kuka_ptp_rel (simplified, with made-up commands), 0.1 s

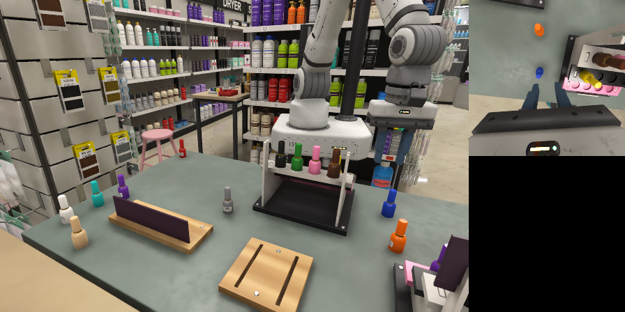R joints -24 21 116 0 43 23, 478 183 146, -1 -1 -100, 3 -100 1, 32. Torso joints 487. Base. Camera 1072 13 366, -88 -27 -38, -29 96 -1

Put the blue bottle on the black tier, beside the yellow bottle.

PTP_REL {A1 -0.63, A2 1.67, A3 0.17, A4 -0.23, A5 -1.99, A6 3.20}
